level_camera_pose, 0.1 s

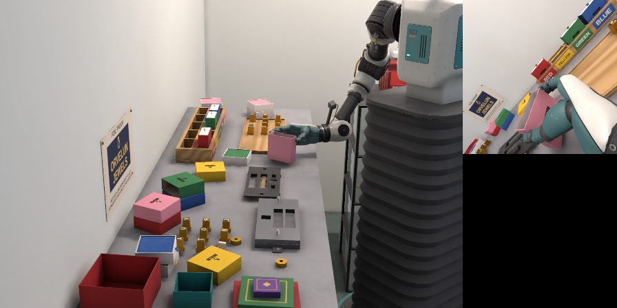R 183 651 1982, -58 3 -81, -81 0 58, 86, tips 15 -1 125, 24 100 126, 6 99 126, -10 43 56, -22 42 51. Base. Camera 738, 0 34 94, 100 0 0
R546663745442503419419500558086t500500500i500500500m500500500r500500500l500500500 B500500500

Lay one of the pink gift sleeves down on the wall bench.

R546666746442503419419501558071t500510501i500496501m500495500r500499500
